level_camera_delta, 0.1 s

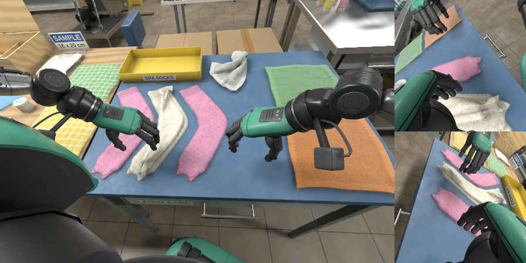R 98 370 215, 0 100 0, -91 0 41, 63, tips 15 7 124, 21 86 125, 4 86 125, -12 86 122, -28 90 109. L -192 396 262, 0 100 0, -100 0 -3, 70, tips 15 -7 125, 21 -92 126, 4 -91 125, -12 -93 122, -27 -94 107. Base. Head 29 45. Camera 1270, -6 79 61, 100 7 0

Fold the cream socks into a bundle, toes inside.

R500500500500500500499t500500500i500500500m500501500r500499501l500500500 L499522479500500500502t500505500i500500499m500499501r500500500l500501501 B500500500
